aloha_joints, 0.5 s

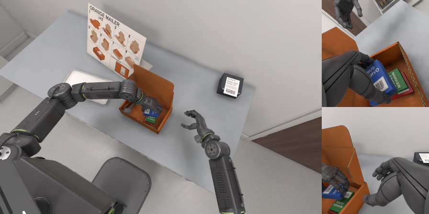R joints 63 74 -71 107 116 -28 19, 525 -214 171, -3 77 -64, 99 12 9, 44, tips 13 11 104, 18 67 106, 3 68 105, -10 68 102, -24 70 92. L joints 66 23 -70 94 73 -65 -7, 507 -41 92, -1 1 -100, -31 95 1, 73, tips 13 2 105, 18 -84 105, 3 -84 105, -10 -84 102, -23 -80 90. Torso joints 677. Base. Camera 265 -208 851, 35 16 -92, 47 -88 2
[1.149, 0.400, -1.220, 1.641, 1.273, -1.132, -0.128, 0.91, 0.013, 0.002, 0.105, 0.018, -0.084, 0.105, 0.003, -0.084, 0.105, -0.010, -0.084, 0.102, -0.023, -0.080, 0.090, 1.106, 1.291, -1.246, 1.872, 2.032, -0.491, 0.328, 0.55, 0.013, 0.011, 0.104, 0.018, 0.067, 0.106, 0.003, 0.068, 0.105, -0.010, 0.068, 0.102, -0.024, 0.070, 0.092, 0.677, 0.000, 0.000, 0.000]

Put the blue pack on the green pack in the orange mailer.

[1.071, 0.378, -1.254, 1.578, 1.208, -1.043, -0.177, 0.73, 0.013, -0.004, 0.106, 0.018, -0.080, 0.106, 0.003, -0.082, 0.105, -0.010, -0.083, 0.102, -0.023, -0.080, 0.090, 1.106, 1.290, -1.245, 1.871, 2.034, -0.492, 0.327, 0.55, 0.013, 0.011, 0.104, 0.018, 0.067, 0.106, 0.003, 0.068, 0.105, -0.011, 0.068, 0.102, -0.024, 0.070, 0.092, 0.677, 0.000, 0.000, 0.000]
